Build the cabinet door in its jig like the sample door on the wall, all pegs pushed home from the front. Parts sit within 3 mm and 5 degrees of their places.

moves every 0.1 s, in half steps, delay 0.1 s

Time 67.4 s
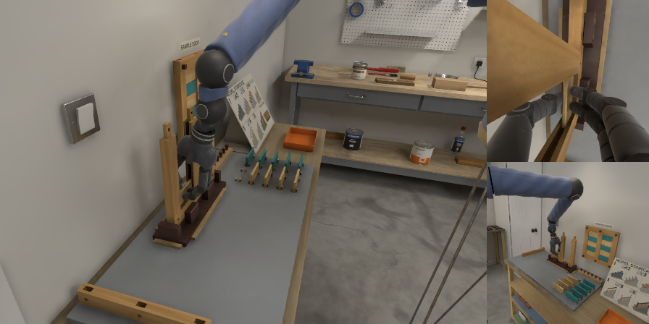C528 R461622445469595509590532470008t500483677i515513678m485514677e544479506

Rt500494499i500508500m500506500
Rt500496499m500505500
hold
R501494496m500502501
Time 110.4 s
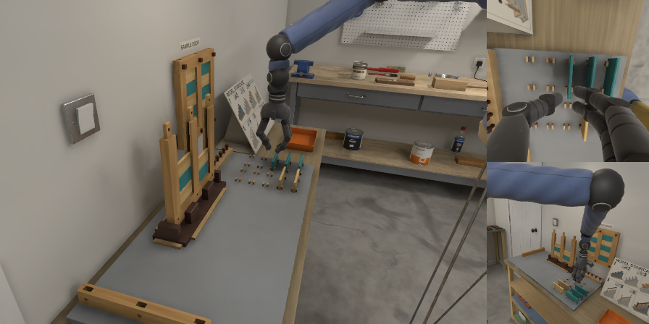C528 R534627534502600499596498471016t500480676i515518678m485519678e619484563

R510522519e508522502
R505508503e504516501
R502498498e500510500
hold
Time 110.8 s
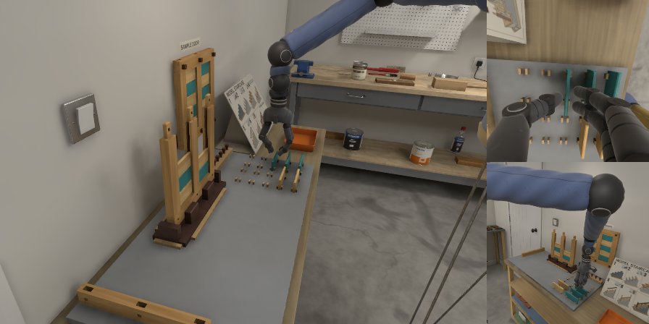C528 R536632539503600499596497472016t500480676i515518678m485519678e621487564

hold
hold
R500498498
R500504498
R501514496
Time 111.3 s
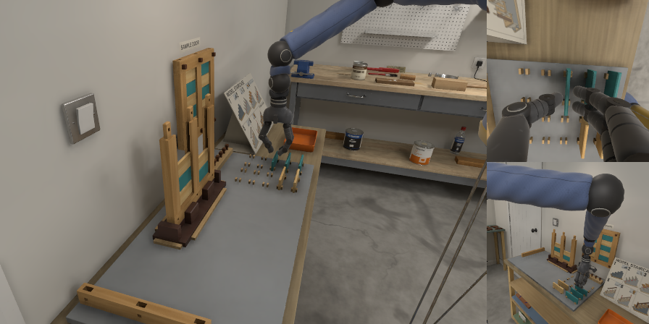C528 R536632539503600499596497472016t500480676i515518678m485519678e621487564

R501524496
R500530498t500504500i500496500m500496500
R500530498t500505500i500495500m500495500
R501522496i500495500
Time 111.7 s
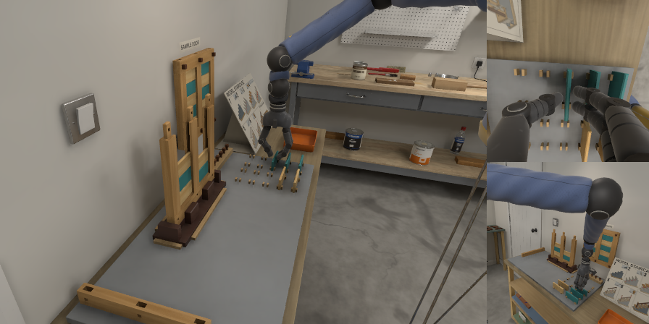C528 R536637539503600499596497472015t500480676i515518678m485518678e619490563

R503508496t500505500i500495500m500495500
R503500496t500505500i500495500m500495500
Rt500499500i500499500m500495500
Rt500502499i500498499m500498499
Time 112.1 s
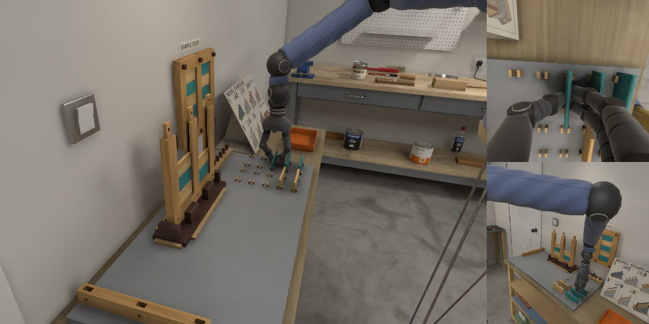C528 R536641539503600499596497472005t500485677i515513679m485513678e619492563

R502496498t500505497i500496498m500497498
R502486498t500509496i500494497m500496497
R500472498
R497450493
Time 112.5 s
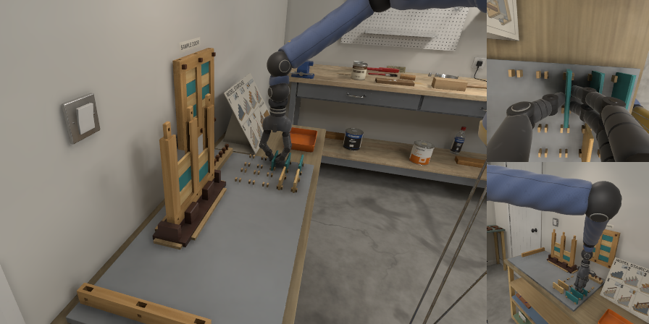C528 R536641539503600499596497472004t500485676i515512678m485512678e619492563

R492430488e502470502
R481418474
R470416459
R460416445
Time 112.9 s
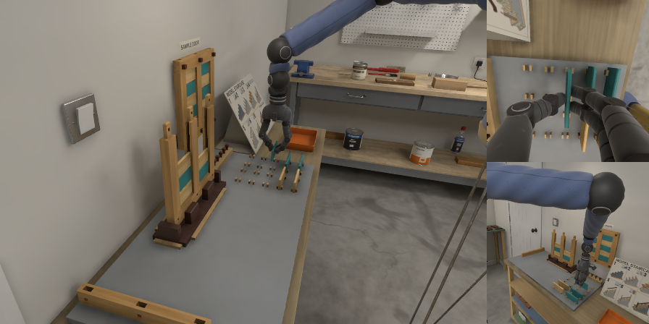C528 R534627536502600499596498472004t500486676i515512678m485513677e621485564

R452416437
R447416432e443466478
R449420430e442460476
R448418428
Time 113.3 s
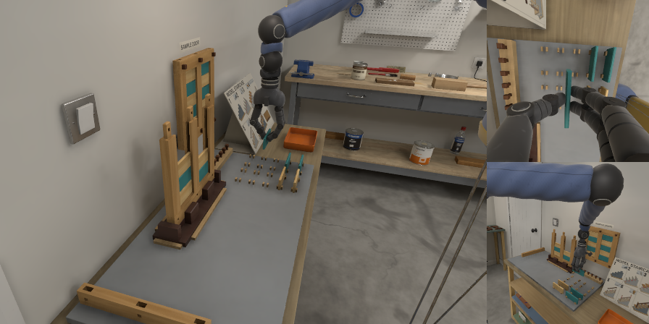C528 R524609524503600499596497472004t500486676i515512678m485513677e612478561

R448418428
R448422428
R446424427
R444426425
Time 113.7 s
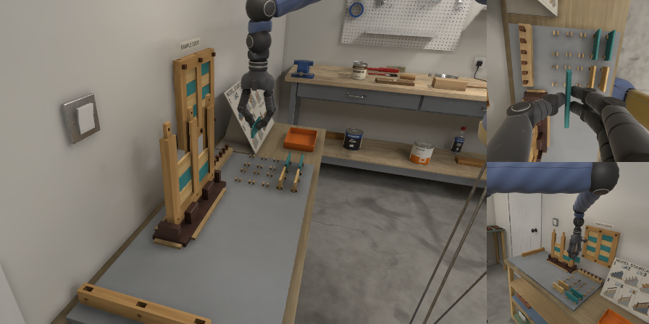C528 R512592509503600499596497472004t500486676i515512678m485513677e600470555

R442426425e435464458
R444430425e435452452
R447434423e433422439
R445436423e433412429
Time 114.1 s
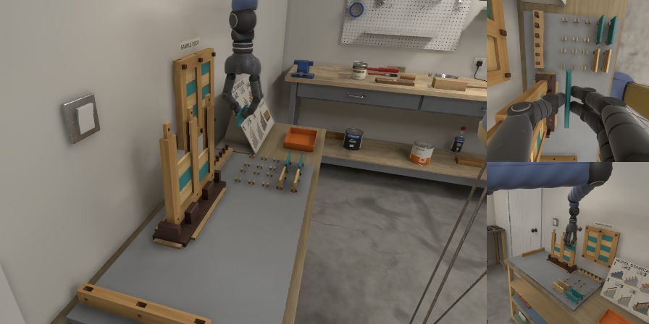C528 R499577493503600499596497472004t500486676i515512678m485513677e586461546

R442434425e437436432
R442446437e444468443
R440458453e448472444
R453472472e461472453
